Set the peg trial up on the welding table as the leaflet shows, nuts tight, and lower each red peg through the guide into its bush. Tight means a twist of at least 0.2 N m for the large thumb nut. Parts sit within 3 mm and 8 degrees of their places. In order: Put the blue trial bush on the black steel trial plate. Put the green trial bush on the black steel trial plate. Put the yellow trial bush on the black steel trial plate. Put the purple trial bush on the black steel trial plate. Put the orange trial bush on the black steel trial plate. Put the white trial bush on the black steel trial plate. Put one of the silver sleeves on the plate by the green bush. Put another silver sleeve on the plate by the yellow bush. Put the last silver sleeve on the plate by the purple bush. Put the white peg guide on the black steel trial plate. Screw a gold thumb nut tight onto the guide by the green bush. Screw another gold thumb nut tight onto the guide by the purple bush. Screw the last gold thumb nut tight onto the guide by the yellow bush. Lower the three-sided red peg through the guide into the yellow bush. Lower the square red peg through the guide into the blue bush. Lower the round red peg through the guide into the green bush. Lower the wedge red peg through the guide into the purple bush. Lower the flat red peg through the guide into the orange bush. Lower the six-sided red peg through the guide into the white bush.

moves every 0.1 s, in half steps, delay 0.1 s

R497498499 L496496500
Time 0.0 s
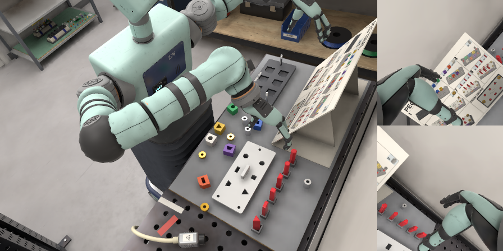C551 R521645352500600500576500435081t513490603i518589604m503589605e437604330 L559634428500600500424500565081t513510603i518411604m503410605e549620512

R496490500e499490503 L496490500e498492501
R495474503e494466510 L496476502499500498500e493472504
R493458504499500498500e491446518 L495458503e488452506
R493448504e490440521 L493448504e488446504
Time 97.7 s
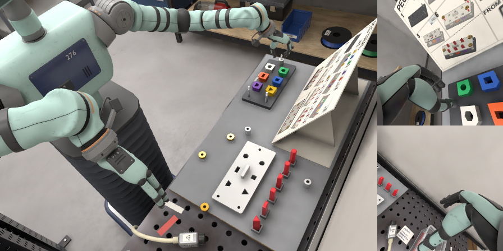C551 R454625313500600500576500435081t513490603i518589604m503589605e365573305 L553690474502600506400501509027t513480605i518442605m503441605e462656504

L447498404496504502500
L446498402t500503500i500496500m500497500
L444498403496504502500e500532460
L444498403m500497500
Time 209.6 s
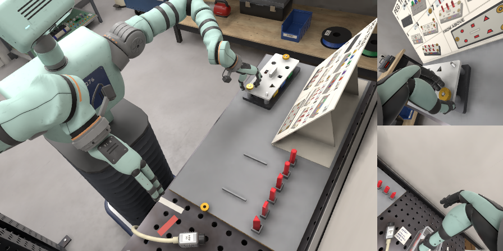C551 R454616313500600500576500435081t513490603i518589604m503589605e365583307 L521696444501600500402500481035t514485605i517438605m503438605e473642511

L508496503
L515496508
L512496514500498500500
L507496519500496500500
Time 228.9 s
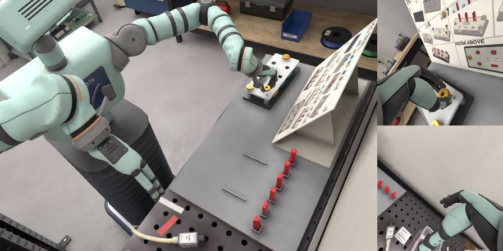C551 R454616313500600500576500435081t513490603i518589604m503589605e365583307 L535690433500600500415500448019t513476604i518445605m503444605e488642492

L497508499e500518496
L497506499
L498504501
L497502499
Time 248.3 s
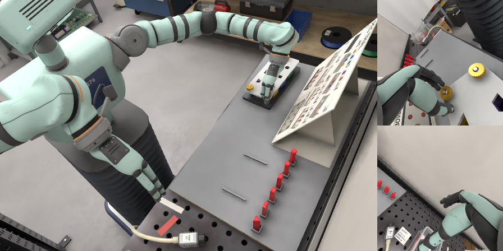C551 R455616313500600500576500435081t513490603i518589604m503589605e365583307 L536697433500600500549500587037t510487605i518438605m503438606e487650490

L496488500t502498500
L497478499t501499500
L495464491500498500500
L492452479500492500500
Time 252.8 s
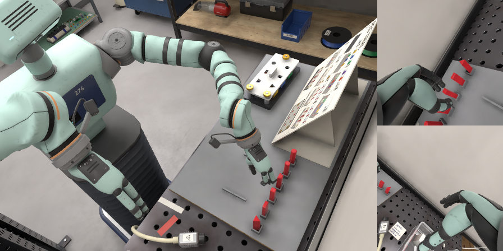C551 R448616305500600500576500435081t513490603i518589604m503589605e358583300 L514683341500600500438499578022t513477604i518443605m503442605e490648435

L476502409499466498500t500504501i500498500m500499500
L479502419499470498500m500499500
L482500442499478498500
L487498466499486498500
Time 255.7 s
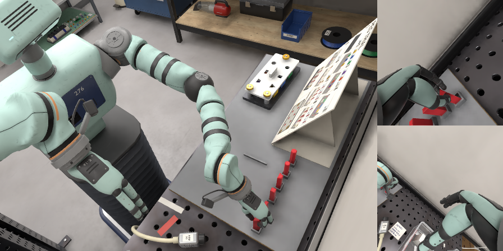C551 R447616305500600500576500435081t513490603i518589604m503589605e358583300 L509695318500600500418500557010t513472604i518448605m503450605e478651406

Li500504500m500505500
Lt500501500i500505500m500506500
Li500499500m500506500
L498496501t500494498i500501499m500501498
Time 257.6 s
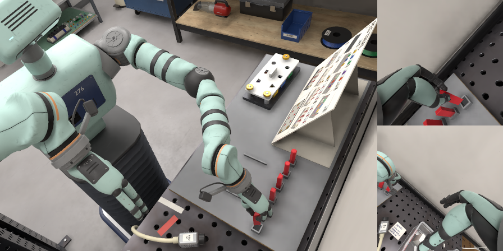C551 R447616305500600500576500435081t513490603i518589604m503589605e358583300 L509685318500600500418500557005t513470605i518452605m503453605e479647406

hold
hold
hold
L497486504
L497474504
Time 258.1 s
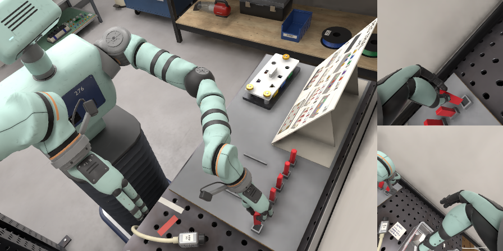C551 R447616305500600500576500435081t513490603i518589604m503589605e358583300 L509685318500600500418500557005t513470605i518452605m503453605e479647406

L497456504
L500444509
L505448527
L509460549e525484545
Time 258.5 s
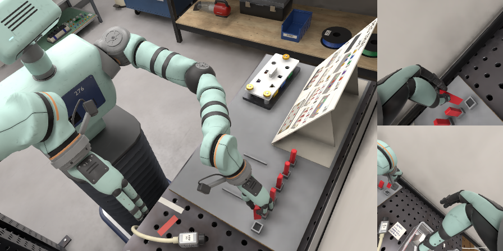C551 R447616305500600500576500435081t513490603i518589604m503589605e358583300 L509676320500600500418500557005t513470605i518452605m503453605e480643406

L516478575498502501500
L524492596
L526498604501502502500
L524500605
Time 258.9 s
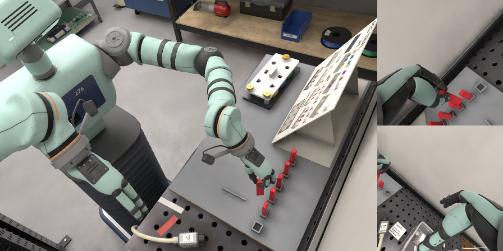C551 R447616305500600500576500435081t513490603i518589604m503589605e358583300 L514672337500600499419501558004t513470605i518452605m503453605e487642422

L526502604
L526502604503502501500
L524500605
L524500605
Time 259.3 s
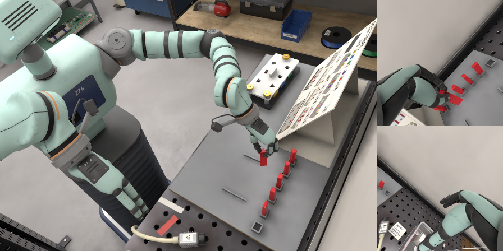C551 R448616305500600500576500435081t513490603i518589604m503589605e358583300 L520673360500600500419501559004t513470605i518452605m503453605e491643444

L526502604501502502500
L526502604
L524502605
L523500603500502500500
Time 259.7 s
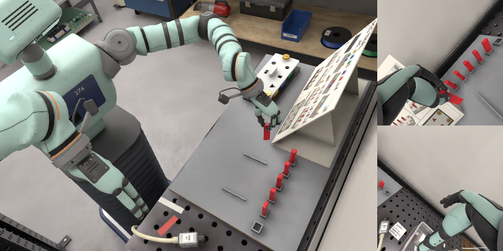C551 R448616305500600500576500435081t513490603i518589604m503589605e358583300 L525673382500600500420500560004t513470605i518452605m503453605e489640466

L523500603
L525500602
L525500602
L522500601503502501500
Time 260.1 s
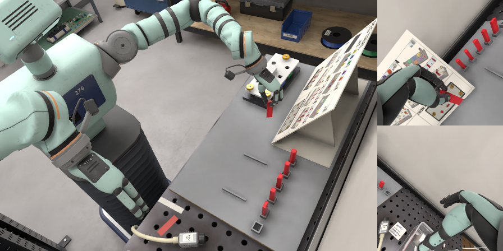C551 R448616305500600500576500435081t513490603i518589604m503589605e358583300 L531674405500600499421501561004t513470605i518452605m503454605e481633485

L522498601
L523498603t499496499m501501500
L522500601500502500500
L522502596
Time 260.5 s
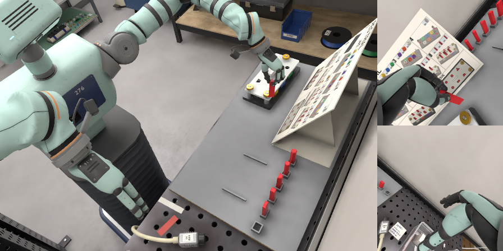C551 R448616305500600500576500435081t513490603i518589604m503589605e358583300 L537675428500600500422500562004t513469605i518452605m503453606e471620496

L519508582
L514516563
L506520535
L500518513
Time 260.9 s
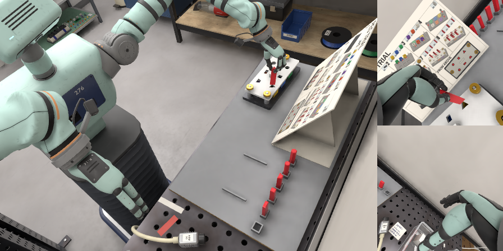C551 R448616305500600500576500435081t513490603i518589604m503589605e358583300 L542678444500600500422500562004t513470605i518452605m504453606e466611497

L496508505
hold
L496496500
hold
hold
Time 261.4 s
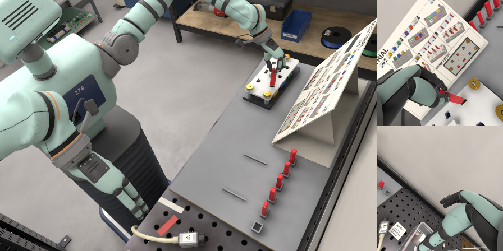C551 R448616305500600500576500435081t513490603i518589604m503589605e358583300 L542680445500600500422500562004t513470605i518452605m504453606e466611498

Lt501496499
hold
L496494497
hold
L496496500
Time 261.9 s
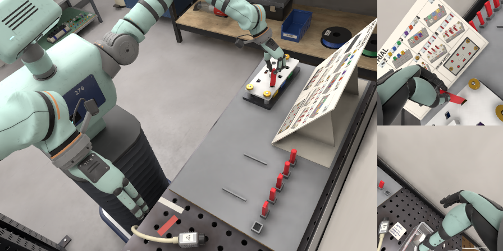C551 R448616305500600500576500435081t513490603i518589604m503589605e358583300 L542680445500600500422500562004t513470605i518452605m504453606e466612498

hold
hold
L494494501504508494500
L491494500505512488500
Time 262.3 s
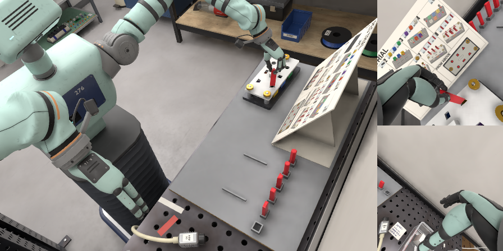C551 R448616305500600500576500435081t513490603i518589604m503589605e358583300 L542680445501600500423500563004t513469605i518452605m504453606e466611498

L493496499503508492500
L496500500
L496502502
L496502502
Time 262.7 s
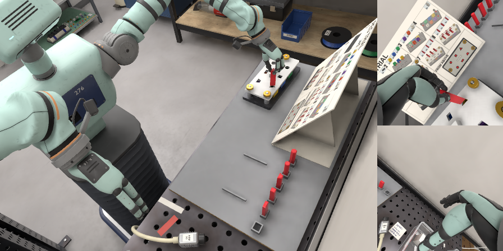C551 R448616305500600500576500435081t513490603i518589604m503589605e358583300 L541681445506600502426503567004t513469605i518452605m504453606e465610497

L496504500
L496504500
L498502501
L498502501
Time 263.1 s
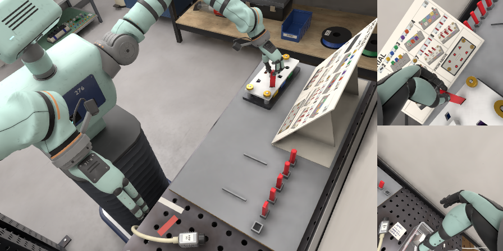C551 R448616305500600500576500435081t513490603i518589604m503589605e358583300 L541682445505600502426503567004t513469605i518452605m504453606e466610498

L496504500
L496506500
hold
hold
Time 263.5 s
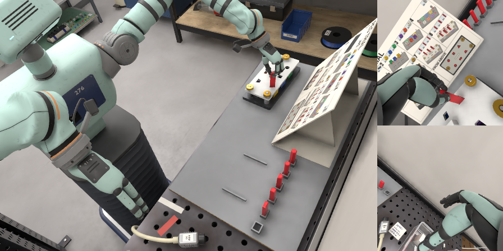C551 R448616305500600500576500435081t513490603i518589604m503589605e358583300 L541684445505600502426503567004t513469605i518452605m504453606e466612498

hold
L497500499
L497506499
L498508501
L496508502
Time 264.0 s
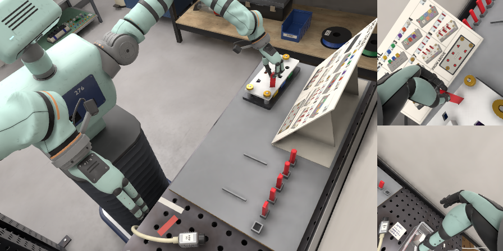C551 R448616305500600500576500435081t513490603i518589604m503589605e358583300 L541685445505600502426503567004t513469605i518452605m504453606e466613498

L496506500
L497502499
L497502499
L496502500
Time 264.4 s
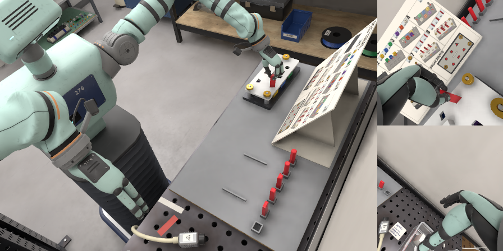C551 R448616305500600500576500435081t513490603i518589604m503589605e358583300 L541687445505600502426503567004t513469605i518452605m504453606e467614498

L496502502
L498502501
hold
hold
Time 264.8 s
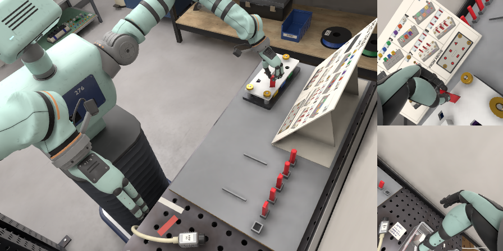C551 R448616305500600500576500435081t513490603i518589604m503589605e358583300 L541689445505600502426503567004t513469605i518452605m504453606e467615498

hold
L496500500
L496506502
L496510502
L497512499
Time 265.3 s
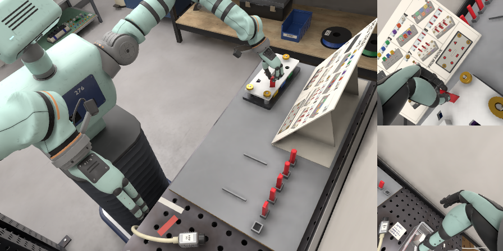C551 R448616305500600500576500435081t513490603i518589604m503589605e358583300 L541690445505600502426503567004t513469605i518452605m504453606e467616498

L497512499
L496508502
L496504502
L496502500
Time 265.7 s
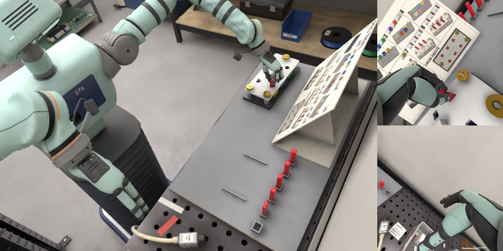C551 R448616305500600500576500435081t513490603i518589604m503589605e358583300 L541693445505600502426503567004t513470605i518452605m504453606e468618498

hold
hold
hold
Lt501498500i500501500
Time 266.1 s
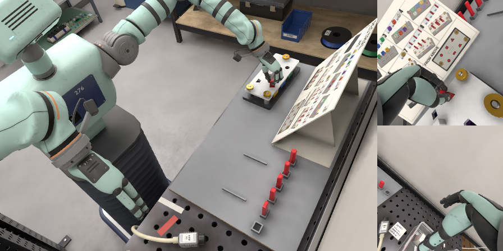C551 R448616305500600500576500435081t513490603i518589604m503589605e358583300 L541694445505600502426503567004t513469605i518452605m504453606e468618498

Lt500501500i500501500m500501500
Li500499500m500499500
Lt500502500i500498500m500498500
Lt500502500i500497500m500497500
